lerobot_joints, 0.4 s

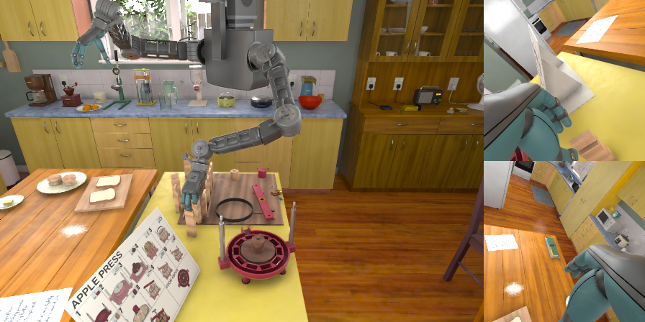R joints 92 43 -63 97 -115 94 -133, 602 -198 1525, 0 0 -100, 100 0 0, 96, tips 15 -12 123, 21 106 124, 4 106 125, -13 107 122. L joints 35 45 -70 96 12 -68 88, 525 247 1023, 0 0 -100, -91 -41 0, 31, tips 15 -23 124, 24 -70 125, 6 -70 125, -10 -40 66. Torso joints 739. Base. Camera 1124 1054 1692, -67 -60 -44, -67 74 0
{"right_j1.pos": 91.7, "right_j2.pos": 43.0, "right_j3.pos": -62.9, "right_j4.pos": 96.7, "right_j5.pos": -114.7, "right_j6.pos": 94.0, "right_j7.pos": -133.4, "right_grip.pos": 100, "right_thumb_x.pos": 14.9, "right_thumb_y.pos": -12.0, "right_thumb_z.pos": 123.1, "right_index_x.pos": 21.1, "right_index_y.pos": 105.6, "right_index_z.pos": 124.2, "right_middle_x.pos": 3.9, "right_middle_y.pos": 106.3, "right_middle_z.pos": 125.3, "right_ring_x.pos": -12.5, "right_ring_y.pos": 106.7, "right_ring_z.pos": 121.6, "left_j1.pos": 35.3, "left_j2.pos": 45.0, "left_j3.pos": -69.9, "left_j4.pos": 96.4, "left_j5.pos": 11.9, "left_j6.pos": -68.2, "left_j7.pos": 87.5, "left_grip.pos": 32, "left_thumb_x.pos": 15.0, "left_thumb_y.pos": -23.5, "left_thumb_z.pos": 124.0, "left_index_x.pos": 23.6, "left_index_y.pos": -69.8, "left_index_z.pos": 125.2, "left_middle_x.pos": 6.4, "left_middle_y.pos": -69.5, "left_middle_z.pos": 125.1, "left_ring_x.pos": -9.9, "left_ring_y.pos": -40.0, "left_ring_z.pos": 66.3, "t1.pos": 738.6, "forward.pos": 0.0, "left.pos": 0.0, "turn_left.pos": 0.0}

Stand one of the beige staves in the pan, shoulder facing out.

{"right_j1.pos": 91.8, "right_j2.pos": 43.0, "right_j3.pos": -62.9, "right_j4.pos": 96.6, "right_j5.pos": -114.7, "right_j6.pos": 94.0, "right_j7.pos": -133.4, "right_grip.pos": 100, "right_thumb_x.pos": 14.9, "right_thumb_y.pos": -12.0, "right_thumb_z.pos": 123.1, "right_index_x.pos": 21.1, "right_index_y.pos": 105.6, "right_index_z.pos": 124.2, "right_middle_x.pos": 3.9, "right_middle_y.pos": 106.3, "right_middle_z.pos": 125.3, "right_ring_x.pos": -12.6, "right_ring_y.pos": 106.7, "right_ring_z.pos": 121.6, "left_j1.pos": 35.7, "left_j2.pos": 43.2, "left_j3.pos": -70.5, "left_j4.pos": 95.1, "left_j5.pos": 11.4, "left_j6.pos": -67.4, "left_j7.pos": 86.3, "left_grip.pos": 33, "left_thumb_x.pos": 15.2, "left_thumb_y.pos": -23.3, "left_thumb_z.pos": 124.0, "left_index_x.pos": 23.6, "left_index_y.pos": -69.2, "left_index_z.pos": 125.5, "left_middle_x.pos": 5.6, "left_middle_y.pos": -69.8, "left_middle_z.pos": 125.4, "left_ring_x.pos": -9.9, "left_ring_y.pos": -40.0, "left_ring_z.pos": 66.5, "t1.pos": 737.8, "forward.pos": 0.0, "left.pos": -0.1, "turn_left.pos": 0.0}
